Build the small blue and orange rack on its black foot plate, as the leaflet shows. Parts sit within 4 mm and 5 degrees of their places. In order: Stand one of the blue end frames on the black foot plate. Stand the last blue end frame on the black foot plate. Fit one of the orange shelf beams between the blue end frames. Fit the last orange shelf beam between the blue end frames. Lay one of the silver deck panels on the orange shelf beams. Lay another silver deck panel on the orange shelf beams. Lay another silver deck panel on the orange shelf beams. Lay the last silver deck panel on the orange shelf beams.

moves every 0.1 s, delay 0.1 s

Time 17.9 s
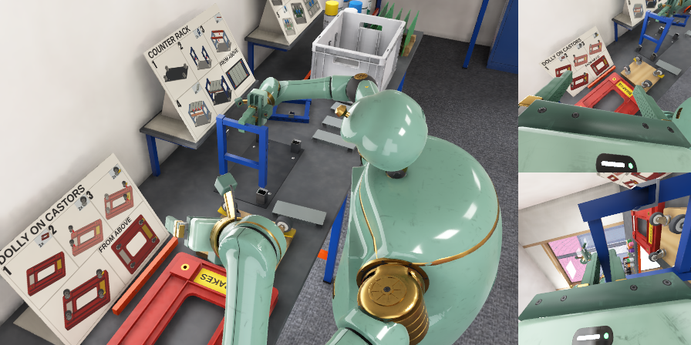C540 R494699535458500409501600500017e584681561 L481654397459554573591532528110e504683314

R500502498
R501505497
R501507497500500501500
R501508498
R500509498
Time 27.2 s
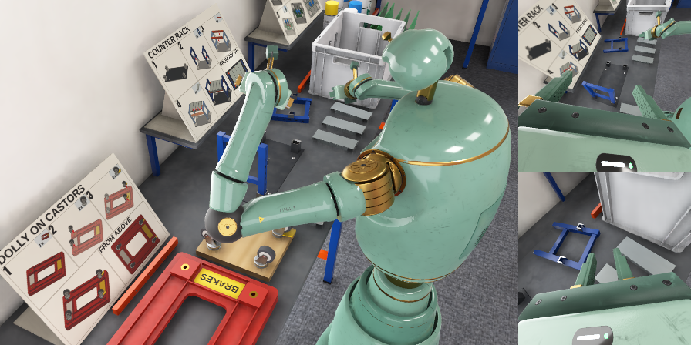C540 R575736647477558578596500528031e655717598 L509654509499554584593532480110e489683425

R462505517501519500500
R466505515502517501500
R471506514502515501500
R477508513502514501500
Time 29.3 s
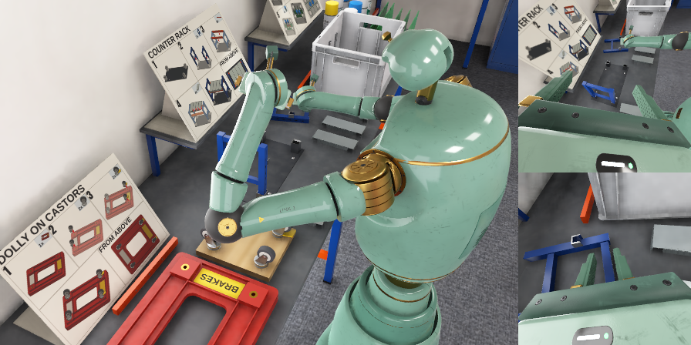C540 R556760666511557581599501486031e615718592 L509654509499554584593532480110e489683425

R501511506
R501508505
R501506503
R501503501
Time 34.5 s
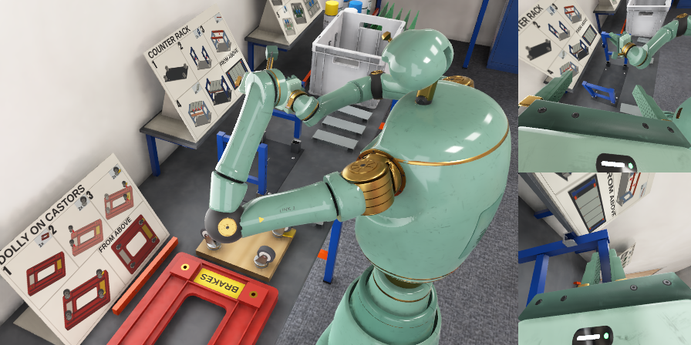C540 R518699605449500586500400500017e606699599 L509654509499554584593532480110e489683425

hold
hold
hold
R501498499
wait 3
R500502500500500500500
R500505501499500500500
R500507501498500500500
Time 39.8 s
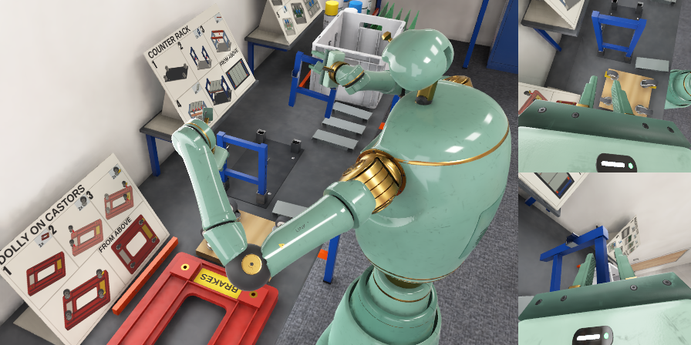C540 R556684619451515586516405526036e640700608 L472697485509579561592518464027e502687398

R544507544491502506500 L458548471489501499500
R541509539492502505500 L459547472489501499500
R536510534493502505500 L459546473489502499500
R531511530494501504500 L460545474489502499500
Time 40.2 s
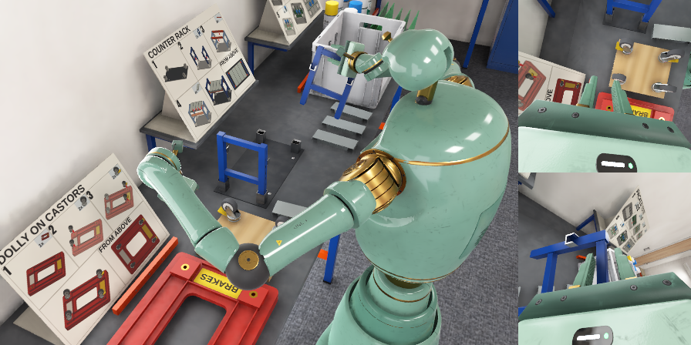C540 R572688635451522585524410536035e668687607 L454716474512586549591510460027e500688401

R525511526494501504500 L463542476490501500500
R521511522495501503500 L467539479490501500500
R517509516495501503500 L473536482491501500500
R513507511495501502500 L478533487492501500500
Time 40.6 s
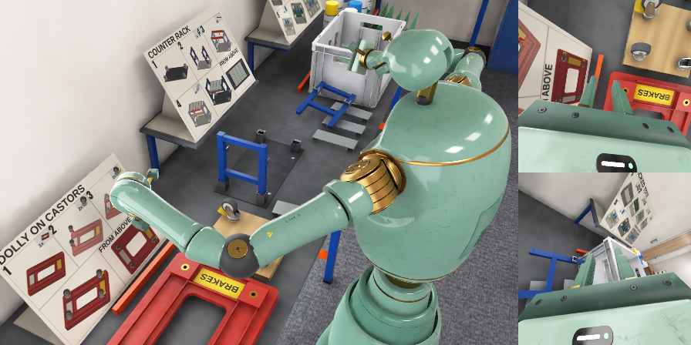C540 R581692644451526583528414543035e680678603 L440733465515592538590503457027e496690410

R507503506 L485530492494501500500
R502501502499500501500 L491527497495501500500
L497522500
L499516501
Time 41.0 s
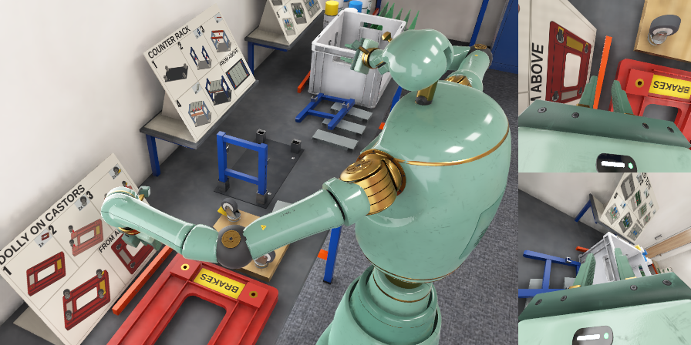C540 R583693646451527583530416545035e682676602 L436745462516594531590500456027e494693417

R501499499 L501509501499500501500
L500504501
hold
hold
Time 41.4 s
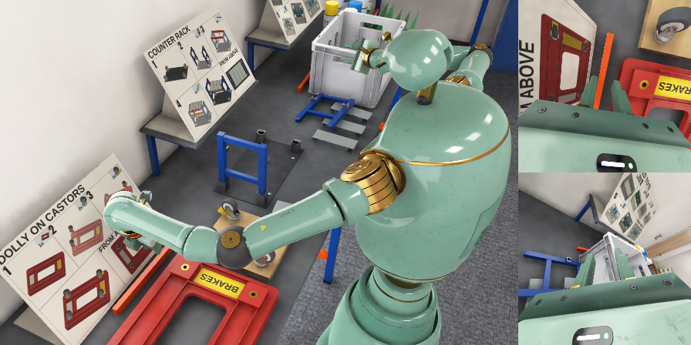C540 R583693646451527583530416545035e682676602 L436747463515594530590500456027e494694418

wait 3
R500500500
R499500500 L501499499
hold
hold
L500501501
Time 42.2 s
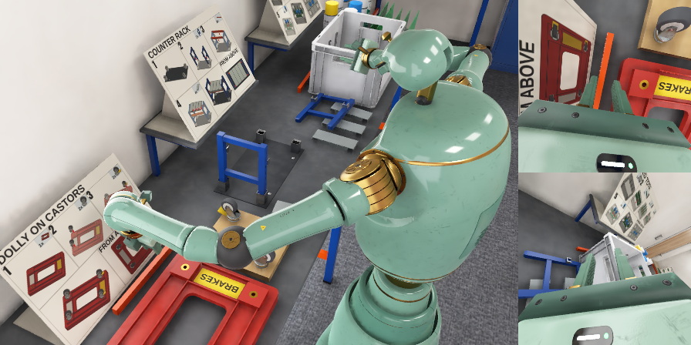C540 R582693646451527583530416545035e682677602 L436747463515594530590500456027e494694417

R501500499 L501508503501500500500
L502516505501499501500e503512503
L503521506501499501500
L503521507501500501500
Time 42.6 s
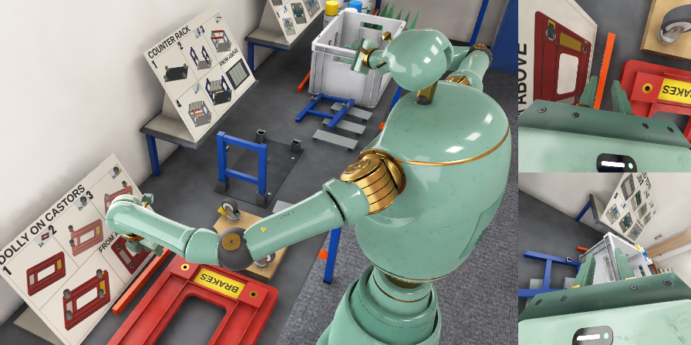C540 R582693646451527583530416545035e682676602 L436753464514594532590501457027e495698419

L502519506501500501500
L502517505
L502514504
L502512503
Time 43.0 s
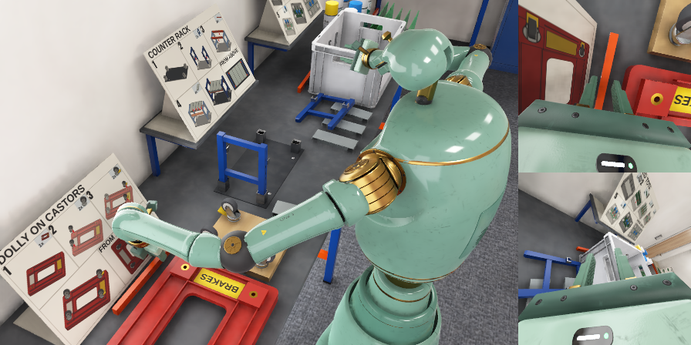C540 R582693646451527583530416545035e682676602 L437760467513594532590502457027e496701420

L502509503
L501506502
hold
hold
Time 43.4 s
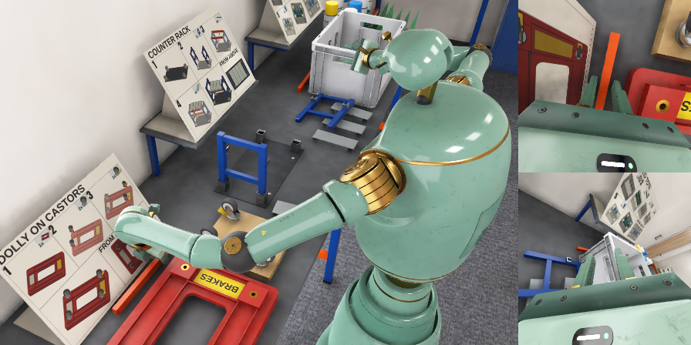C540 R582693646451527583530416545035e682676602 L438763468513594532590502457027e496703421

L500500499500500500473
hold
L501500500
hold
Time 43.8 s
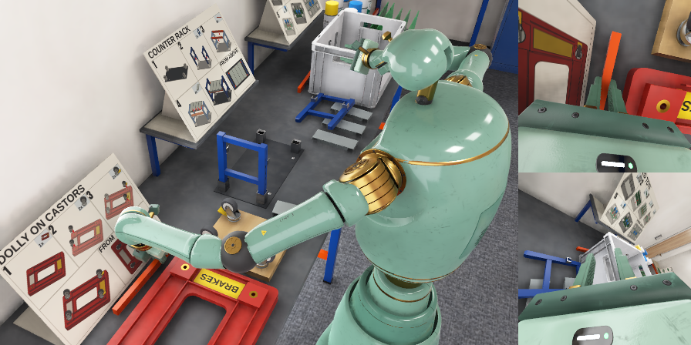C540 R582693646451527583530416545035e682676602 L438763468513594532590502457014e496703421

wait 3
L500492500
L500482501
L502472502
R501499500 L505466505
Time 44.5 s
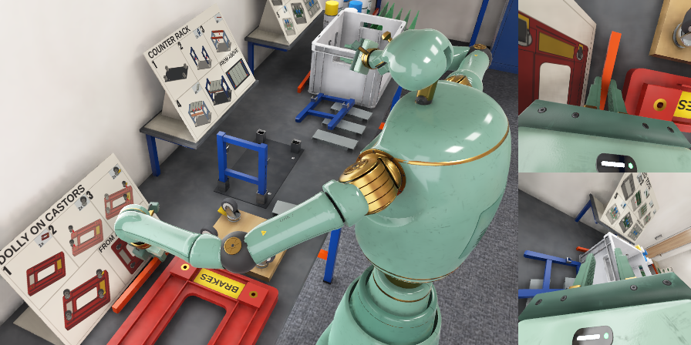C540 R582693646451527583530416545035e682676602 L438759468513594532590502457014e496700419

L509461510499500500500
L514457516499500501500
L519453522498500501500e498489494
L524451527
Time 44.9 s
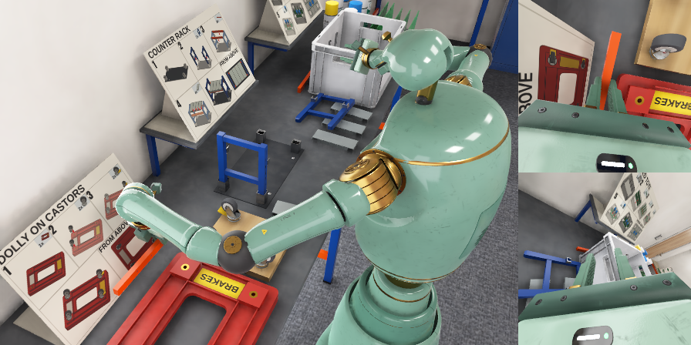C540 R582693646451527583530416545035e682676602 L442743473512594531590503457014e495695415

L527450532498500500500
L529451534498500500500
L531452536498500501500
L533453538
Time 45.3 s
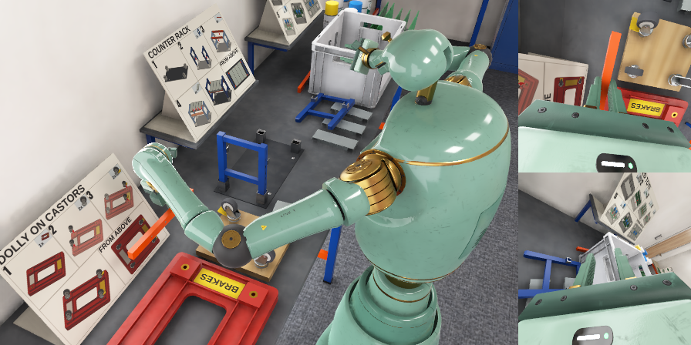C540 R582693646451527583530416545035e682677602 L454723485511595528590502457014e493689418

L534456539498500501500
L535458540498500500500
L536461542498500500500
L538464543498500501500e492478536
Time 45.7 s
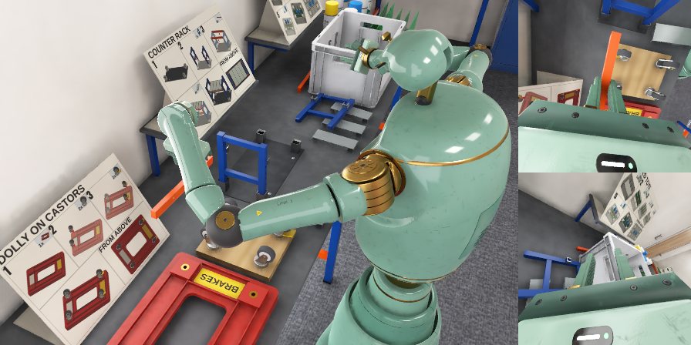C540 R582693646451527583530416545035e682677602 L468705501510596525590501457014e488683430

L539468544498500501500e494475538
L540471545498500501500e497473540
L541476547498500501500e500477545
L542479548498500501500e504480549
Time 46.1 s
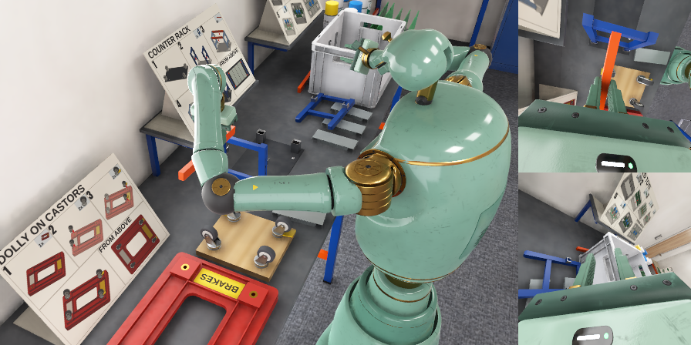C540 R582693646451527583530416545035e682676602 L484693520509597521591501458014e487672447

L543485548498500501500e508481550
L543490548498500501500
L544497548498500501500
L544504549498500501500
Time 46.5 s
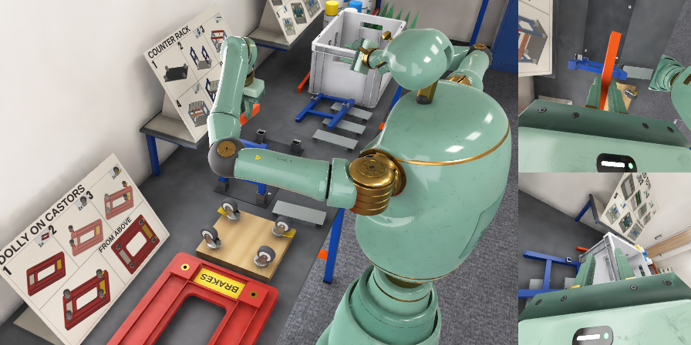C540 R582693646451527583530416545035e682676602 L502688540508598517591500458014e492666469

L542510548498500501500
L539515545498500501500
L535520540499500501500
L530524535499500501500
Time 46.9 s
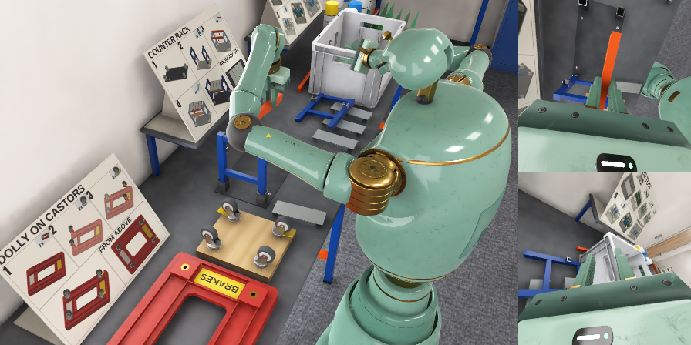C540 R582693646451527583530416545035e682676602 L519693559506599513591500458014e502666488

L523528528499500501500
L517530521499500501500
L510530513
L506527508
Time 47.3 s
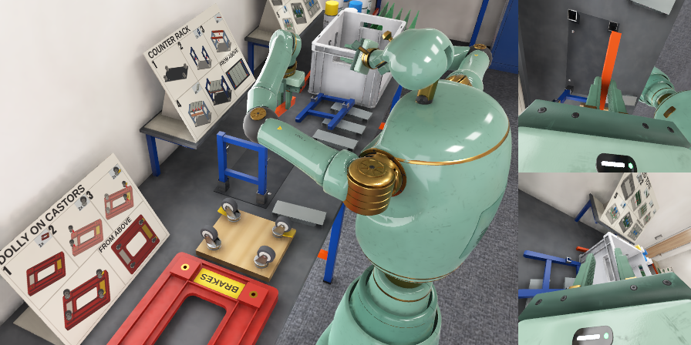C540 R582693646451527583530416545035e682676602 L528704570505599511591500458014e510671497

L503522505500500500500
L501516503
L500509501
L501505500
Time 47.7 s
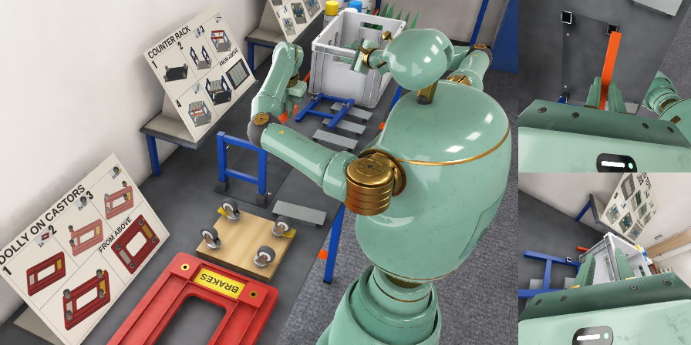C540 R582693646451527583530416545035e682676602 L529713572505599511591500459014e511676498

hold
hold
hold
R499504501497500500496 L500487500
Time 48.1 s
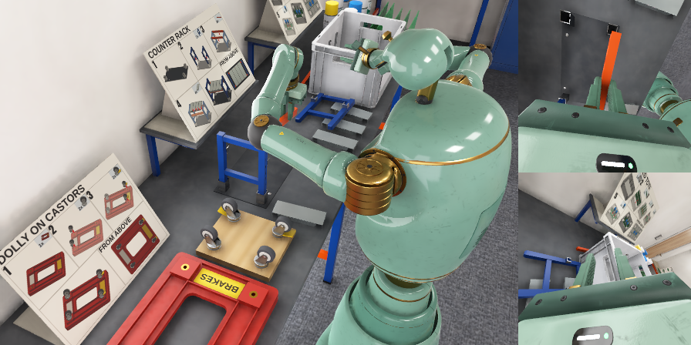C540 R582693646451527583530416545035e682676602 L529714572505599511591500459014e511676498

R498508502493501501500 L500474499
R497513502489502503500 L500465498
R496517501487502503500 L499462495
R495521502486502503500 L496462485
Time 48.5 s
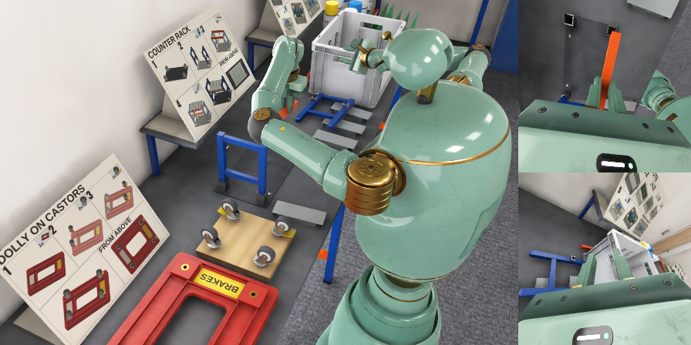C540 R581698647452535580533422554031e680678603 L529703572505599512591500458014e511668498

R494523502484502503500 L493466474
R493526502483503504500 L491472465
R492528502482503504500 L491477462e479491472
R492530503482503504500 L491480464e482494475
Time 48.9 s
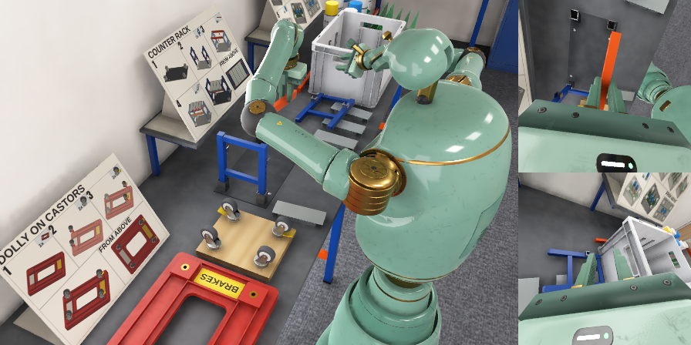C540 R579708648452550572539438569031e677681605 L526690561505599512591501458014e503661488

R492529503482502504500 L492482467
R493529502482502504500 L493485471
R493528502482503504500 L494488475
R492528501482503503500 L496490480
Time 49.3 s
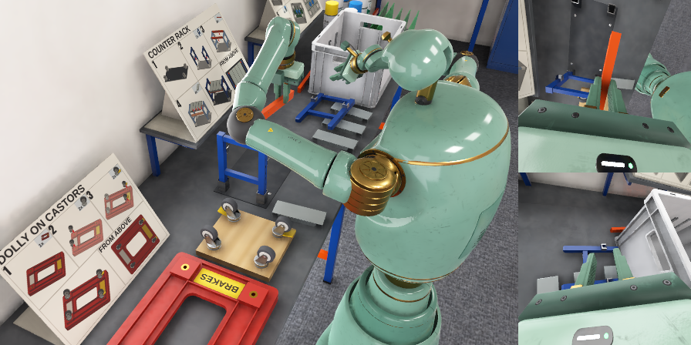C540 R575720650451565558544460581031e673685606 L523684548505599512591501458014e498659479

R492527502483502503500e490506503 L496492485
R493525502484502504500 L498495491
R494523502486502504500
R494523501487502503500
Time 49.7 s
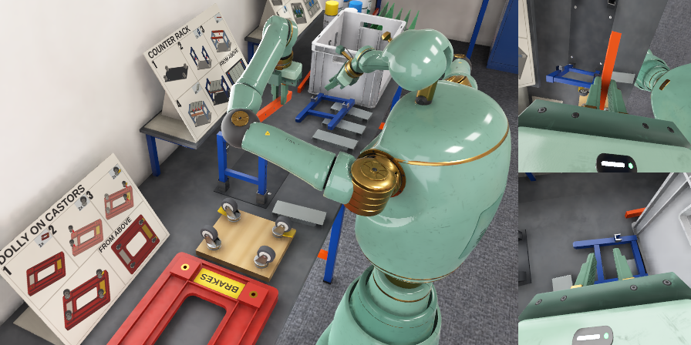C540 R572731651449575543548483586031e669688607 L522681543505599512591500458014e496658476

R494523501489502502500
R494523502492501501500
R494522502494501501500
R496518502
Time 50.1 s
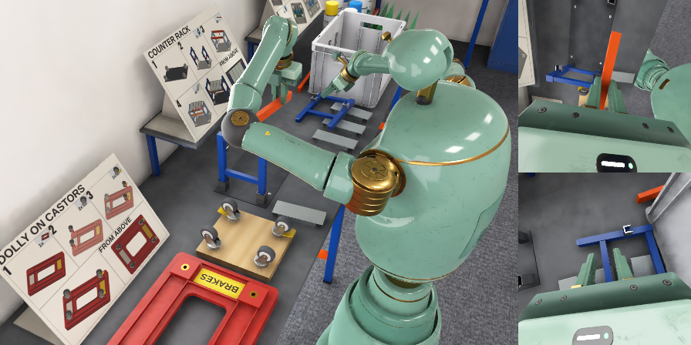C540 R569742652448579533550497586031e665693607 L522681543505599511591500458014e496658476

R497513501
R499508501
R499504500
hold
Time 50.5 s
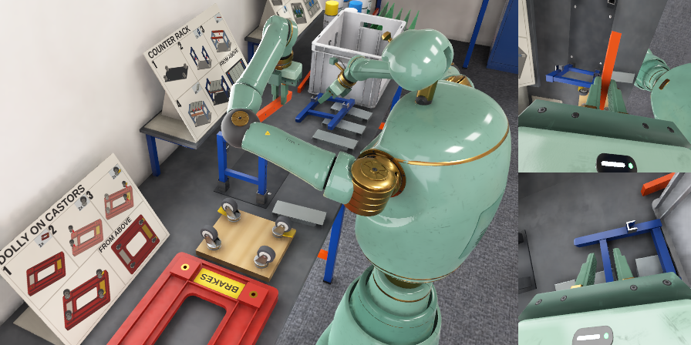C540 R568747652448579532551499586031e663695607 L522681543505599511591500458014e496658476

hold
hold
hold
R498507500499500501500
R495516500
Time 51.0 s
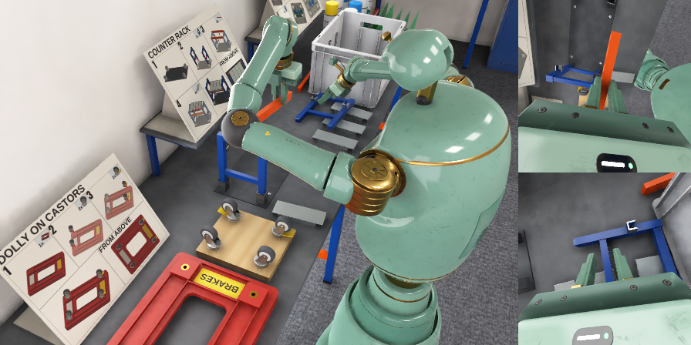C540 R567748652448579532551499586031e663695607 L522681543505599512591500458014e496658476

R493521500500500501500
R493520501500500501500 L500499499
R495519501
R496517501
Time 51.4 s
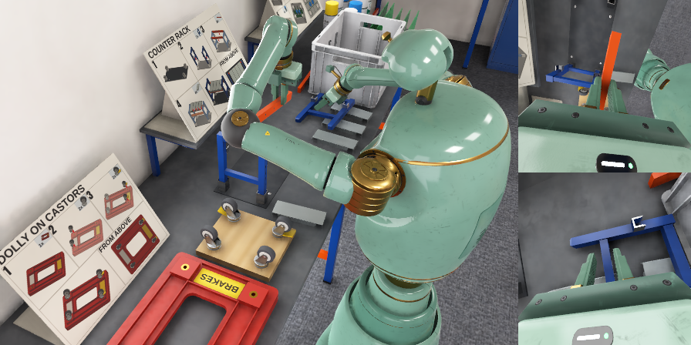C540 R564757653447579531551501586031e659700606 L522681543505599511591500458014e496658476

R497514502
R497511502
R498508501
R499506500
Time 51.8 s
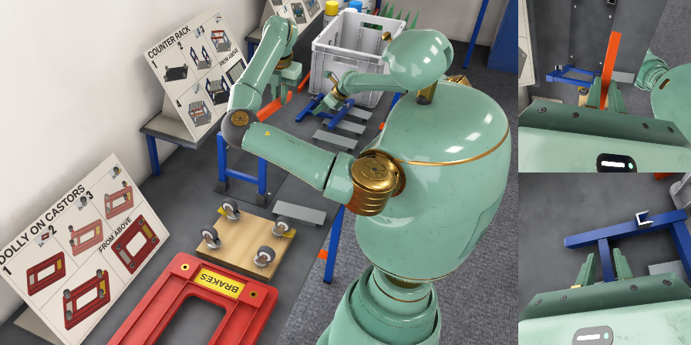C540 R563762654447579531551501586031e656703606 L522681543505599511591500458014e496658476

hold
hold
R500499500
R500499500500500500468
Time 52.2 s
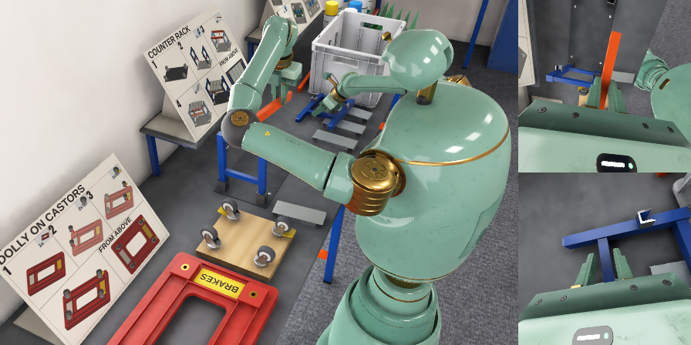C540 R563763654447579531551500586031e656703606 L522681543505599511591500458014e496658476

R500500500
hold
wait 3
R499492497
R498483495
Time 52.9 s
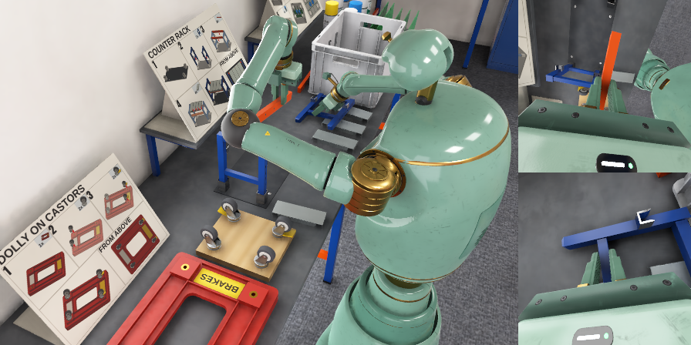C540 R563763654447579531551500586017e656703606 L522681543505599511591500458014e496658476

R497472493501500500500
R496465490503500499500
R494459488505499498500
R491458485507498497500
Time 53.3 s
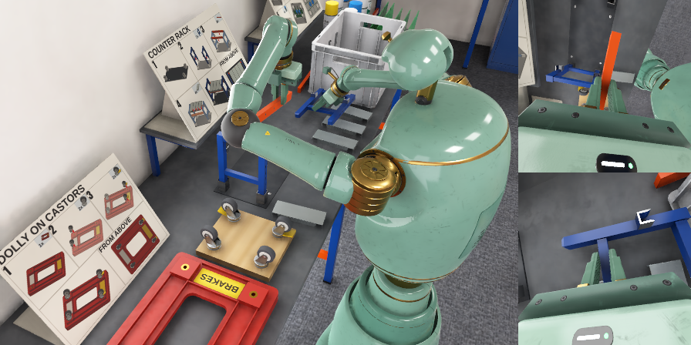C540 R561752650448579533552498586017e658698607 L522681543505599511591500458014e496658476

R487464483512498495500
R484472481516498493500
R481480479519497491500
R478485478521497491500
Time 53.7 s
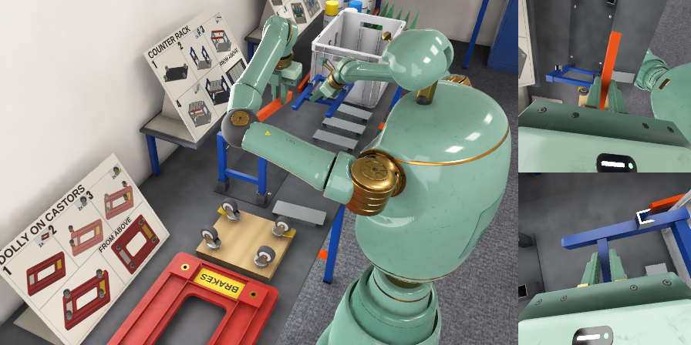C540 R556739643453576545548479585017e653698608 L522681543505599511591500458014e496658476

R476489476522497490500
R475490476522497490500
R475490476523496490500
R475491475523496490500
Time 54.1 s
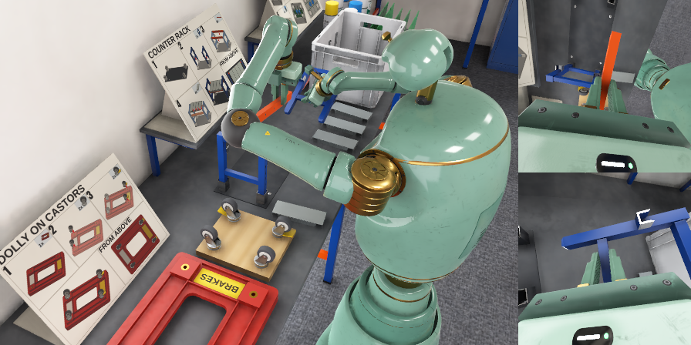C540 R547735634461565565540448575017e638704607 L522681543505599511591500458014e496658476

R475492474522497490500
R475491474522497491500
R475490473522497491500
R475490473522497490500
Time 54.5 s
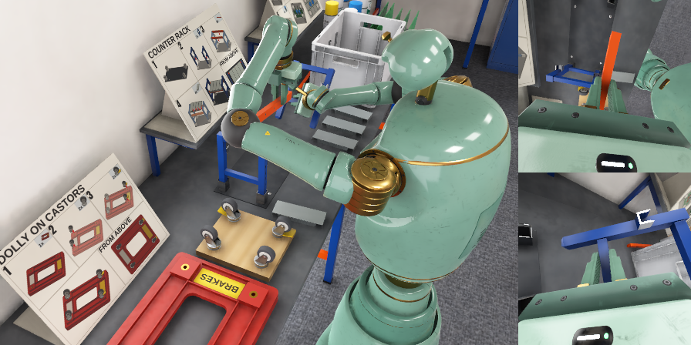C540 R536732624465546582528422556017e622709601 L522681543505599511591500458014e496658476

R475491473522497490500
R476491475521497491500
R479493477519497492500
R482493480517498492500
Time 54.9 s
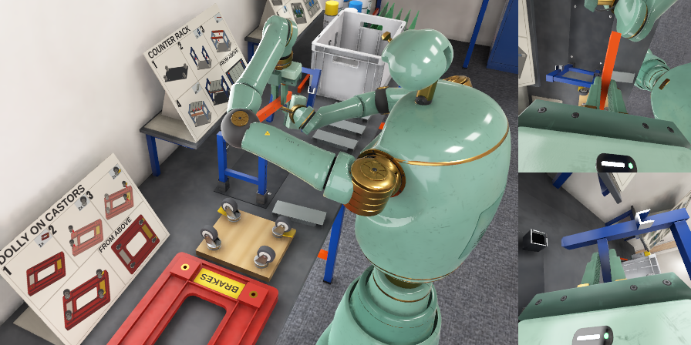C540 R526728614467524591515406530017e609712594 L522681543505599511591500458014e496658476

R485495482515498493500
R487497485514498494500
R490501489512498495500
R493504492510499496500
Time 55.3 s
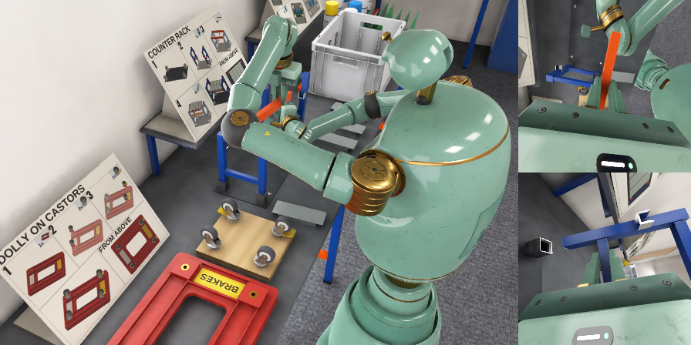C540 R519727607466506594505400508017e601713588 L522681543505599511591500458014e496658476

R496507495506499497500
R499509497504499498500
R500507499
R501504500501500499500
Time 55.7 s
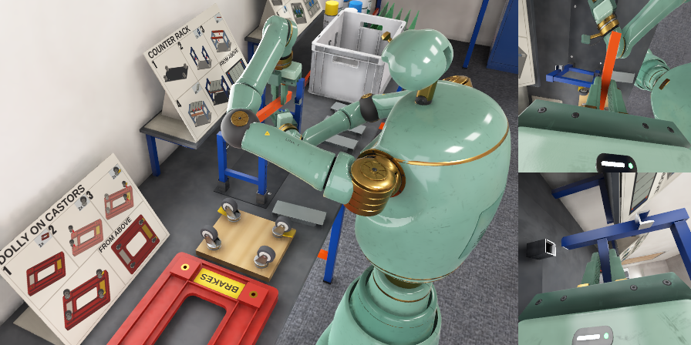C540 R518731605465500594501400500017e600714586 L522681543505599511591500458014e496658476

hold
R501499499
hold
hold
hold
